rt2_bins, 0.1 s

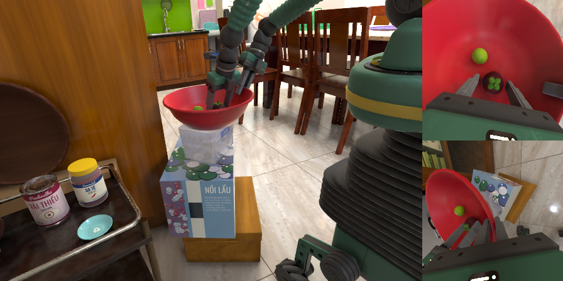R 625 118 652, 1 50 -86, -1 -86 -50, 15. L 600 245 625, 34 3 -94, 8 -100 0, 71. Base. Camera -120 704 920, 77 -45 -45, -53 -84 -7

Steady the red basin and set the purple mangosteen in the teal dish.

0 128 128 128 128 128 128 233 128 128 127 128 128 128 90 128 128 128
